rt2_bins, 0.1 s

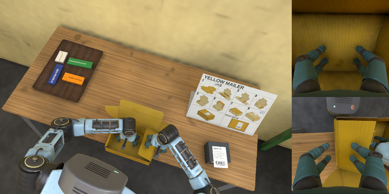R 399 -149 917, -1 15 -99, -1 99 15, 50, tips 19 -33 131, 19 33 131, -19 32 131, -19 -33 131. L 414 0 817, 0 0 -100, 0 100 0, 71, tips 19 45 132, 19 -43 131, -19 -42 132, -19 43 132. Base. Camera 20 -93 2085, 48 6 -88, 30 -95 10

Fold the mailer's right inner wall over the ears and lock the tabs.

0 128 128 115 127 127 128 141 128 128 128 128 128 128 128 128 128 128 128 128 128 128 128 128 128 128 78 128 129 128 128 127 128 128 128 128 128 128 128 128 128 128
